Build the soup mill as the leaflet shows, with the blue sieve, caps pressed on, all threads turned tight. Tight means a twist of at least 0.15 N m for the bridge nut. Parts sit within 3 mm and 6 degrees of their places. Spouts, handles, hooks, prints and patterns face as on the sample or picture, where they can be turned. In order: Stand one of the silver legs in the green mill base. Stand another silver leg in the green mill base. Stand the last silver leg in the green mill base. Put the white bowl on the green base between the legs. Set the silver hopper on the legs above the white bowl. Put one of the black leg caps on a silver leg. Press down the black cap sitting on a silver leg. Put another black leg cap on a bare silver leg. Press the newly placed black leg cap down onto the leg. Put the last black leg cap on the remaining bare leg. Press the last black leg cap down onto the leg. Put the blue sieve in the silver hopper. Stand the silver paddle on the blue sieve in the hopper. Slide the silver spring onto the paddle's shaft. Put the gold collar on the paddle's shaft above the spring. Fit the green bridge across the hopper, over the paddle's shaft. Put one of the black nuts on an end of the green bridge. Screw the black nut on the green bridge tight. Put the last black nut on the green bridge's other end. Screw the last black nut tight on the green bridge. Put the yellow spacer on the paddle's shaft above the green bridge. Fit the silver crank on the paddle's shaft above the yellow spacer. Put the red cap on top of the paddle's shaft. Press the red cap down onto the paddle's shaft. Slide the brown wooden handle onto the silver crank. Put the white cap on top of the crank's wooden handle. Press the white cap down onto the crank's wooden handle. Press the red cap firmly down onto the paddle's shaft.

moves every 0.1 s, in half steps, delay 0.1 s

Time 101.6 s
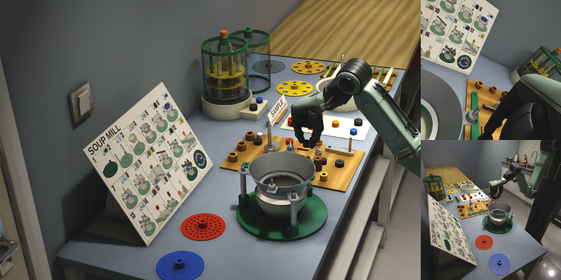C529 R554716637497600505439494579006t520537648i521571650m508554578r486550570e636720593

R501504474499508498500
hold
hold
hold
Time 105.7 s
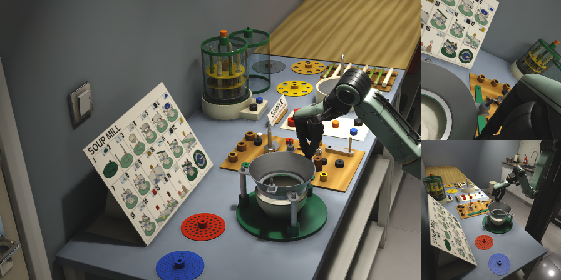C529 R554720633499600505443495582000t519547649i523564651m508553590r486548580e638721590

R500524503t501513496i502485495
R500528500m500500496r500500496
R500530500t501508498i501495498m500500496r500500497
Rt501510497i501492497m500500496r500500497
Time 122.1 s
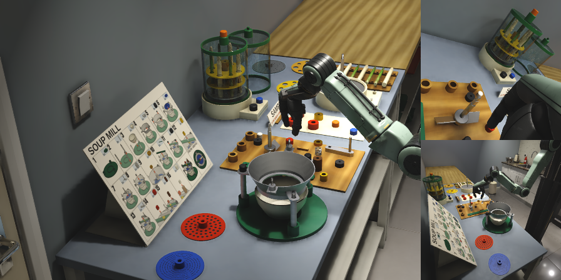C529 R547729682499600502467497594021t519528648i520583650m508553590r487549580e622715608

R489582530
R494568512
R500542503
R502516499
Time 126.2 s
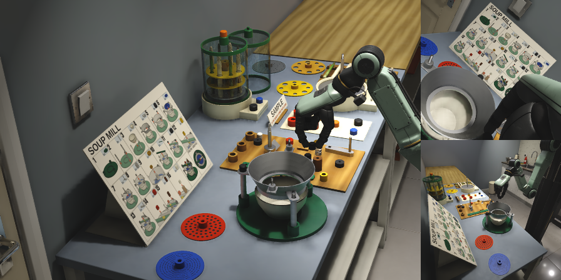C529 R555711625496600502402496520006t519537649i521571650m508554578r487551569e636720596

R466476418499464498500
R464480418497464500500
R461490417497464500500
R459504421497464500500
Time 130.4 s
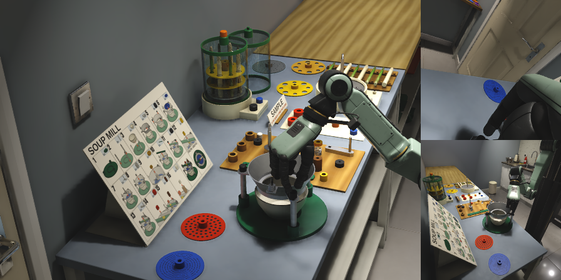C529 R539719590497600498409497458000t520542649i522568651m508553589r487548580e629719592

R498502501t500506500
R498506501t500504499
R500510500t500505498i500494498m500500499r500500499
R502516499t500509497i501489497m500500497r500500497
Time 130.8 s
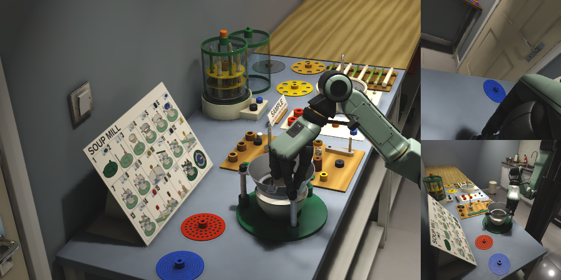C529 R538719590497600498409497458000t520547649i523564651m508553589r487548580e629719592

R502518499t500507498i501491497m500500496r500500496
R501524502t501512496i502487495m500500496
R501528502t502510497i502490497m500500496r500500496
R500530500t501505499i500497499m501500496
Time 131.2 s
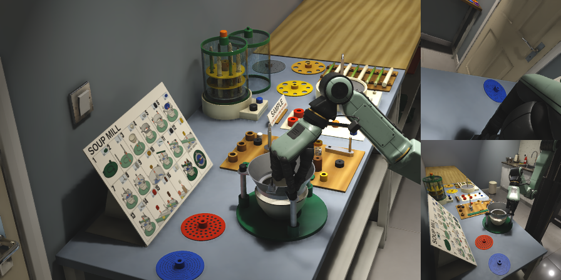C529 R539720590496600498409496458000t519548648i522561650m508553586r487548576e630719592

R499532498t502506499i501496499m500500498r500501498
Rt501509498i501492498
Rt502511497i502490496m500500499r500501499
Rt502513496i502486495m500500497r500501498
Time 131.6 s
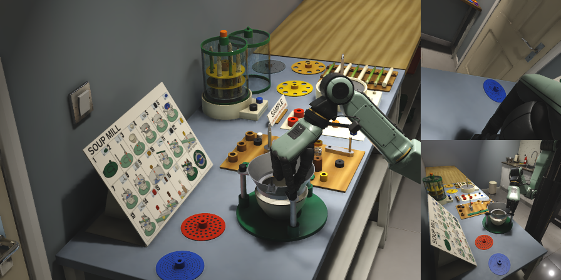C529 R539720590496600498409496458000t518549648i522563651m508553582r487549573e630719592

Rr500501497
R500524500t502511496i502486495r500500498
R500508500t502504498i501493497m500500503r500499502
R497490500t502495500i500503499m500500507r500499506
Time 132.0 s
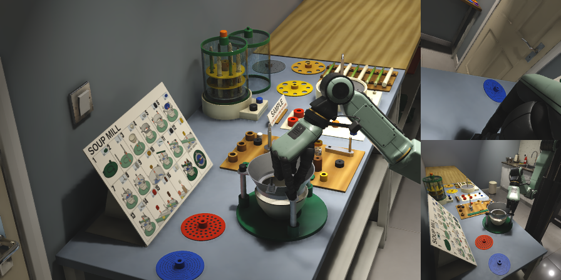C529 R539720590496600498409496458000t518550648i522563651m508553579r487550571e630719592

R493474497t501491501i499509500m500500507r500499507
R493468497t501492501m500500507r500499507
R496480498m500500503
Rt500498500m500500502r500500502
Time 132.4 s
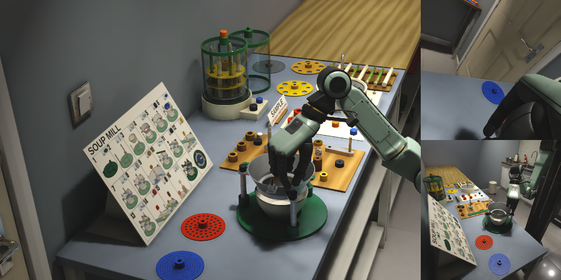C529 R538716590497600498409497458000t519543649i522570650m508553587r487549578e626718593

Rm500500501
hold
hold
hold
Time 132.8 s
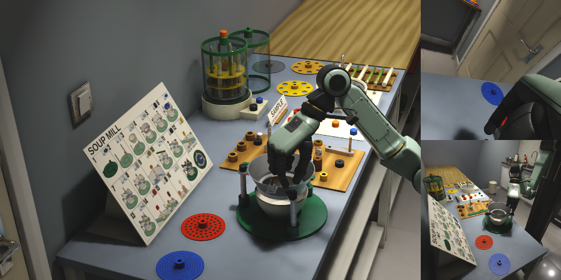C529 R538715590497600498409497458002t520541649i521572650m508553590r487548580e625718593

Rt500496501i499506501
Rt499482503i498521503
Rt499463502i498539501
Rt500454498i499544497
Rt501463496i500533495
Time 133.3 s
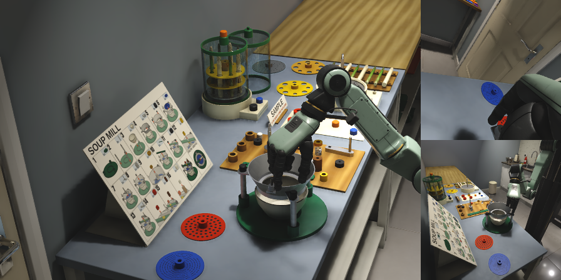C529 R538715590497600498409497458041t519516652i519600653m508553590r487548580e625718593

hold
hold
hold
R487494485t500504501i500499500
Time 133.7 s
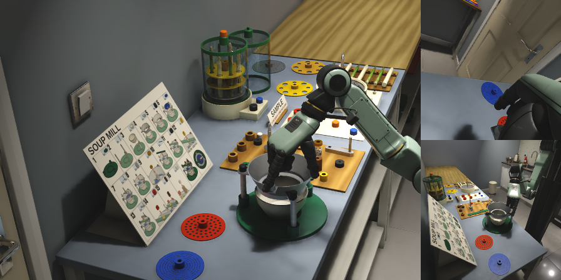C529 R538715590497600498409497458082t520487648i519625648m508553590r487548580e625718593

R472490468t500508501i500496501
R463500455501500502500t500511501i500493502
R457514450t500511500i500491501
R454520449t500511500i500489501
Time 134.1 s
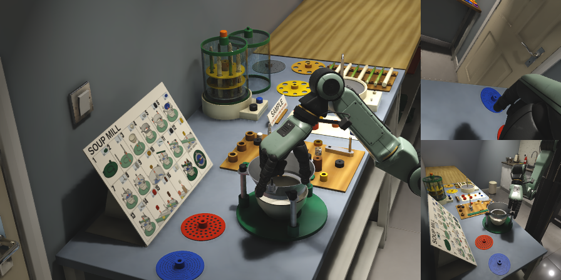C529 R531715582497600499409497458070t520497649i519620650m508553590r487548580e621717591

R454522452498500501500t500511500i500489500
R451524456t500509499i500490500
R448526458t500510493i500490497
R448528461t501511485i500490492
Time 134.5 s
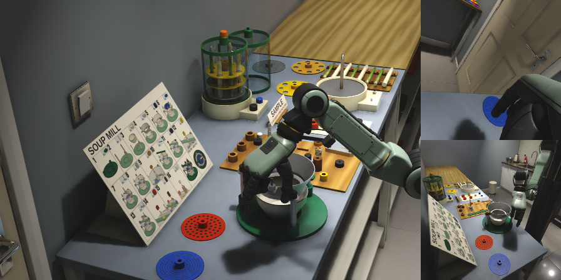C529 R520720572497600498409497458050t520510648i519606650m508553590r487548580e616715588

R446528465t501510483i501490487
R443530472i502491484
R439532477t501504493i502491488
R438532483t501504497i501496493
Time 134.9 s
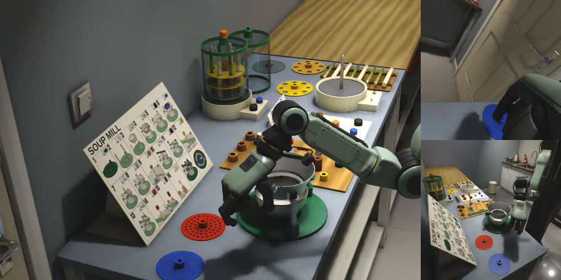C529 R507727565498600498409497458031t521521631i521591634m508553590r487548580e610713585

R437532488t501501499i500501501
R438532495t500503499i500499499m500500499r500500499
R438532500t499498500m500499500r499500500
R436532504t500502499m500499500r499500500
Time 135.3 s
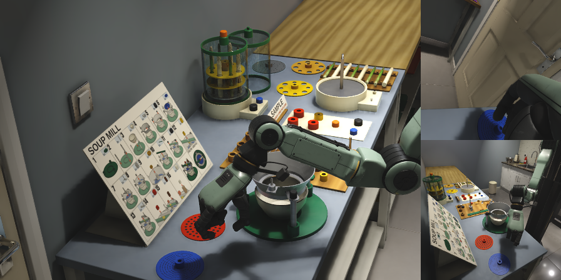C529 R493734562498600498409497458027t522525629i522589631m508553589r487548579e602709584

R437534508i500499500m500500501r500500501
R437534511r501500500
R438534513
R439536514
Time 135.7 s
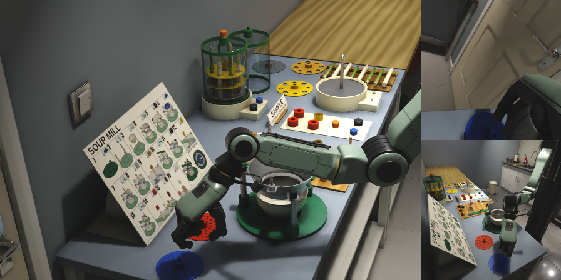C529 R479741564498600498409497458024t522526628i522587630m508552590r487548580e592702584

R443538516
R452540515
R462540512
R480526510
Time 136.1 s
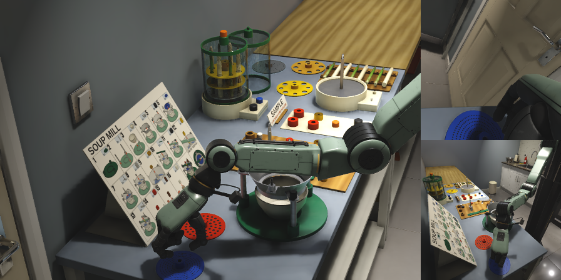C529 R468750566498600498409497458024t522526628i522587630m508552590r487548580e581694586

hold
hold
hold
hold
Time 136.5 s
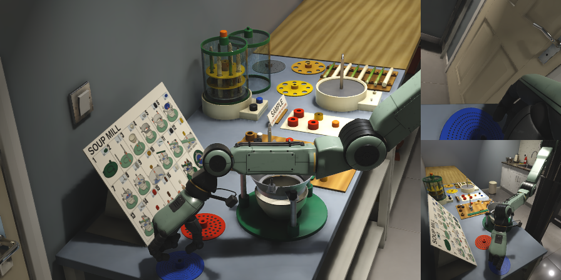C529 R466752567497600498409496458024t522526628i522587630m508552590r487548580e579691586

hold
hold
R498500501
hold
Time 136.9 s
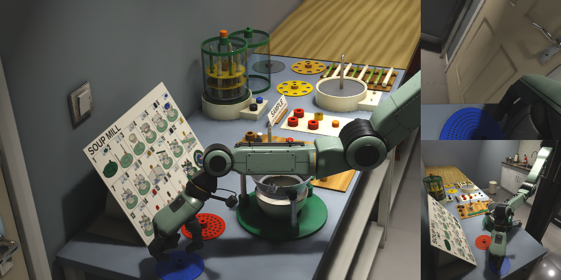C529 R466752567497600498409496458024t522526628i522587630m508552590r487548580e579692586

R500500500
hold
hold
R502510499t500503501i500496500
R502520499t500504500i500495500
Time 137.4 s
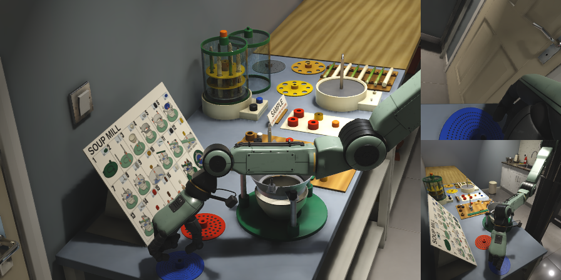C529 R466753567497600498409496458024t522526628i522587630m508552590r487548580e579691586

R502524499t500504500
R499522498t500503500i501495500
R500518500t500502500i501495500
R500512500t500502500i501495500
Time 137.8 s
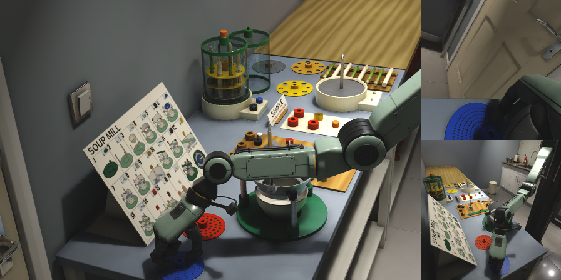C529 R466758567497600498409496458017t522531629i523581631m508552590r487548580e579691586

Rt500502500i500495500
Rt500503500i500495500
Rt500503500i500495500
Rt500504500i501495500
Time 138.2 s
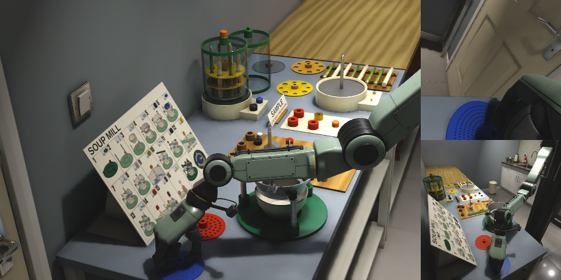C529 R466759567497600498409496458011t522533629i524575631m508552590r487548580e578691586

Rt500500499i500499499m500500499
Rt500502499i500497498m500500497r500500498
Rt501504498i501495497m500499496r500500496
Rt501505498m500500496
Rt500506498i501494498m500500496r500500496
Rm500500496r500500497
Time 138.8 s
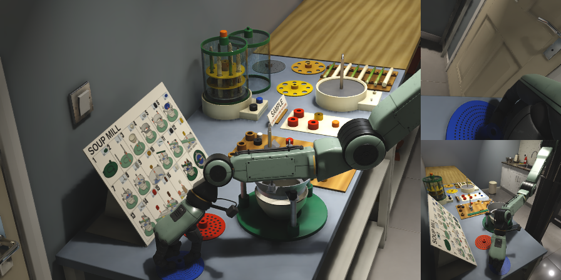C529 R466759567497600498409496458008t523535628i524574630m508552586r487548576e578691586

Ri501493497m500500496r500500497
R501498502m500500496r500500497
hold
R500498500i501493497m500500496r500501497
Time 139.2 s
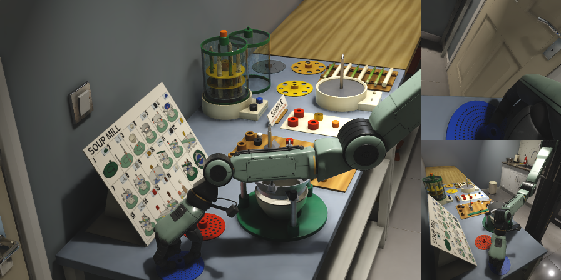C529 R466759567497600498409496458008t522536629i524573631m508552581r487549572e579691586

hold
Rm500501497r500501497
R500492500
R500482500m500501498r499501498
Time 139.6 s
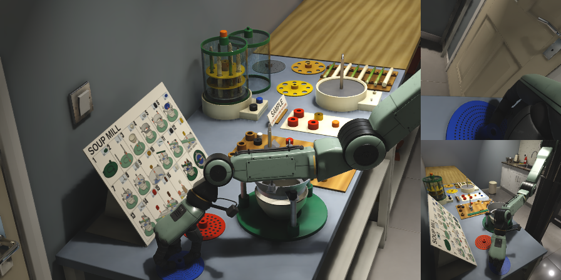C529 R466759567497600498409496458008t522536629i524573631m508553577r487550569e579691586

R504466502
R509448506
R519434513r500501500
R532428524
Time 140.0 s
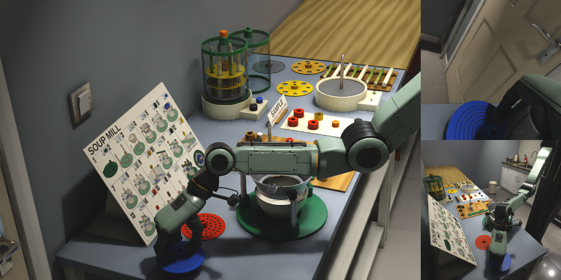C529 R467750568496600498409496458009t522536629i524573631m508554575r486551568e580693586

R542426531
R552424539
R559426544
R564432548
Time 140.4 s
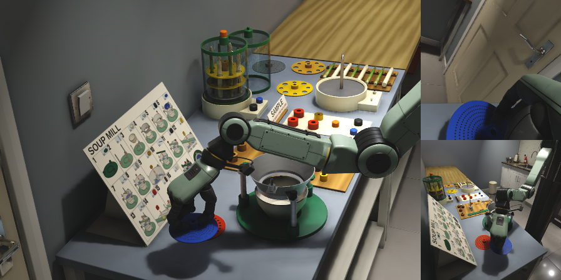C529 R478733575496600498409495458009t522536629i524573631m508554575r486551568e588699589

R566436551
R569440552
R573444554
R575450557
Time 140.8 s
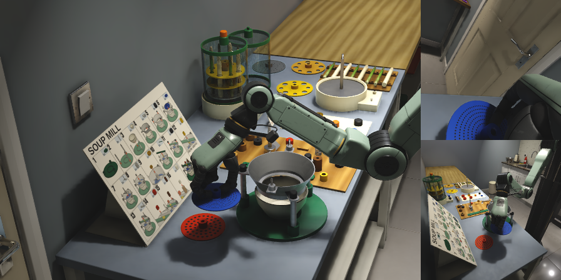C529 R493719586495600498409495459009t522536629i524573631m508554575r486551568e595704594

R576456559
R579466559
R580474561
R584488563
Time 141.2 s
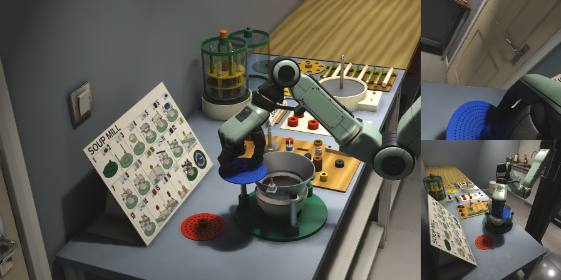C529 R510710599495600498409495459009t522536629i524573631m508554575r486551568e602708599

R581504562
R576530559
R566554551
R547574535
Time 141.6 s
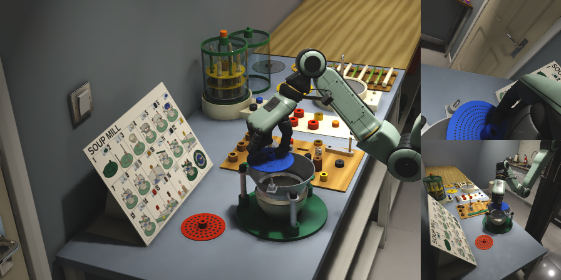C529 R528714612496600498409495458009t522536629i524573631m508554575r486551568e613713603

R530582521
R514570510
R505548504
R501522502
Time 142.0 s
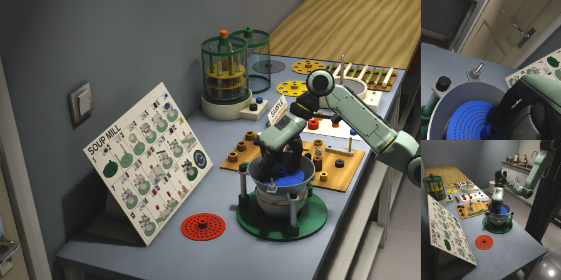C529 R533729616497600498409496458009t522536629i524573631m508554575r486551568e626717600

R500506500
hold
hold
R500504500
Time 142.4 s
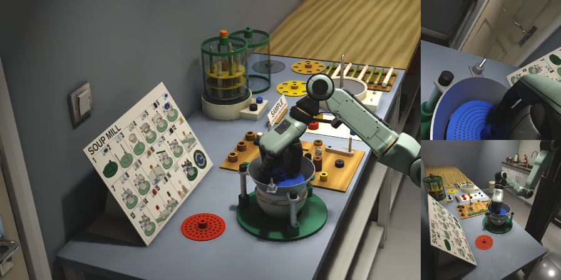C529 R533731616497600498409496458009t522536629i524573631m508554575r486551568e627718600

R498510501499500498500
R500512500
R500510500
R500508500
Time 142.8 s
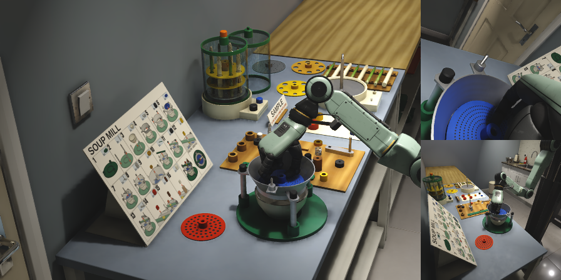C529 R533733616497600498409497458009t522536629i524573631m508554575r486551568e627718600

R500504500
R500502500
hold
hold
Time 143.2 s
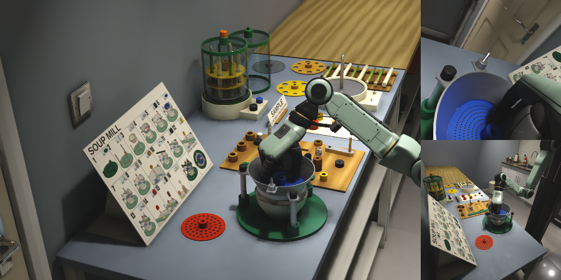C529 R533735616497600498409497458009t522536629i524573631m508554575r486551568e628718599

Rt501504498i501495498
Rt500501499i500498499
Rt500499500i500501500
R500498500
R500488500t500499500
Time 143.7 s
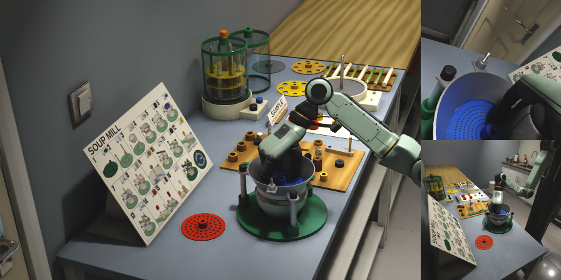C529 R533735616497600498409497458010t523535629i524575631m508554575r486551568e628718599

R501472502t500499500i500501500
R501454504500502500500t500496500i500503499
R500440510500506500500t500493501i499508500m500499504r500499503
R499430530499508498500t500494500i499508499m500499507r500498507
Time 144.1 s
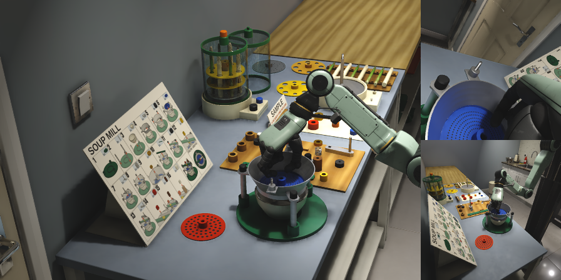C529 R533727617497600498409496459014t523532629i524577631m508554575r486551568e625717601

R500428552499510498500t500498500m500501508r500497508
R498442573502510499500i500502500m500500507r500498508
R497462588502512499500m500500507
R498480597500512500500r500500503
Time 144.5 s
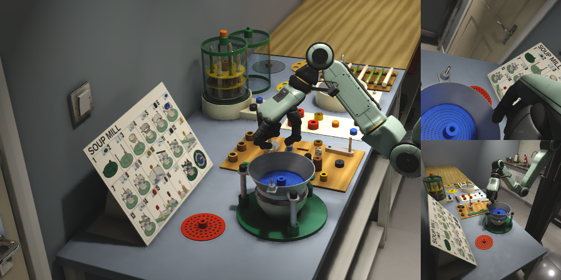C529 R533713630497600498406497467021t522528629i523584630m508553585r486548577e617713608

R498494600500510500500m500500503r500500502
R498504600501510502500m500500502
R499512599503512500500
R498518597503512500500
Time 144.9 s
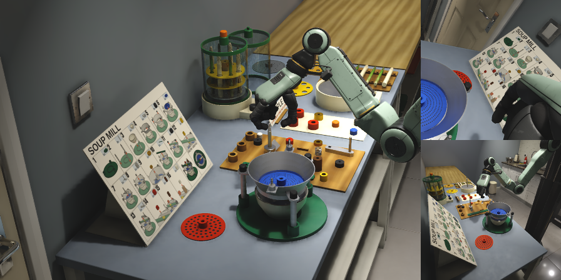C529 R533712652497600498403496475020t522529629i523584631m508553589r486548580e614709619

R498522597501510502500
R499528594501510502500
R499534594503512500500
R497538593503512500500
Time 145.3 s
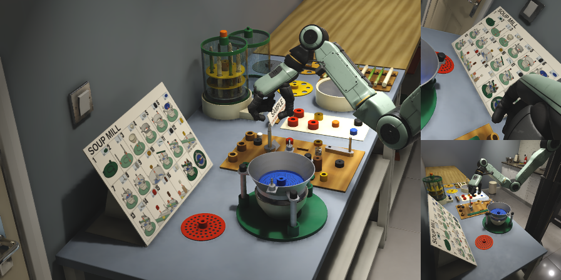C529 R533718674496600498402496483020t522529629i523584631m508553590r486548580e614705628

R497542586503510500500
R498542566503510500500
R499538543503508500500
R498522521
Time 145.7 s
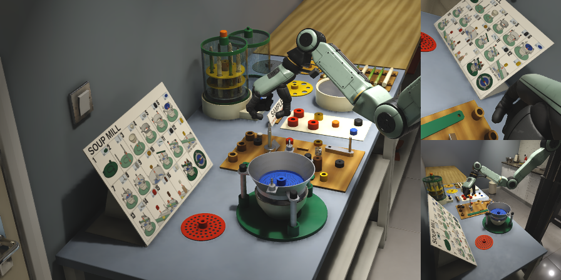C529 R533727691497600498401496491020t522529629i523584631m508553590r486548580e614701636

hold
hold
hold
hold
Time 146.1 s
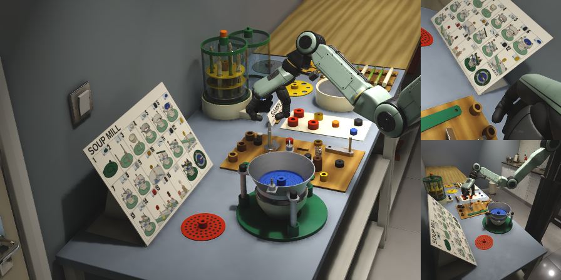C529 R532728693496600500400496491020t522529629i523584631m508553590r486548580e614700636

R500502500
R500510500t500504500i500496500
R499524498t500505500i500495500
R499536498i501495500
R500542500i501495500
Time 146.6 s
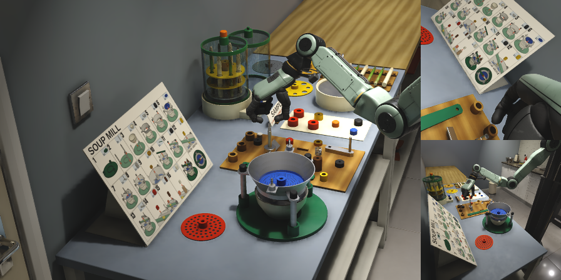C529 R532731693496600500400496491016t523531629i523581631m508553590r486548580e614701636

R500540500t500502499i501495500
R500536500i500495500
R502528499t500503500i500495500
R502520499t499503500i500495500
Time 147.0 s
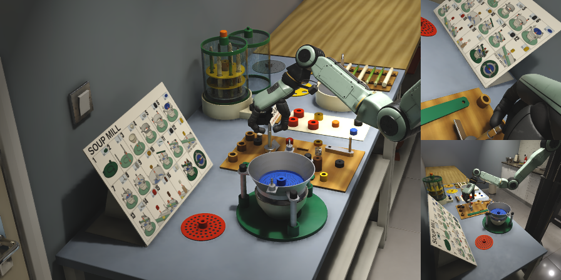C529 R532740693496600500400496491010t523535629i524575631m508553590r486548580e615702634

R500510500t500504500i501495500
R500502500i501495500
Rt500503500i500495500
R500500500t500503500i500495500
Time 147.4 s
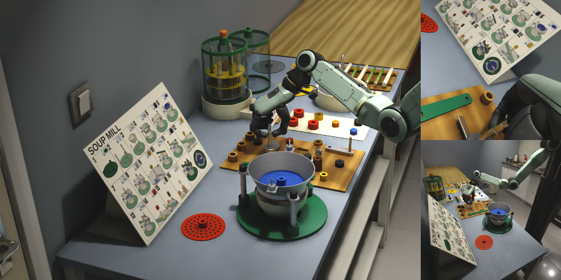C529 R532743693496600500400496491003t522538629i525569631m508553590r486548580e616703633

Rt500499500i500499500
Rt500501499i500498498m500500499r500500499
Rt501504498i501496497m500499496r500500497
Rt501506497i501495497r500500496
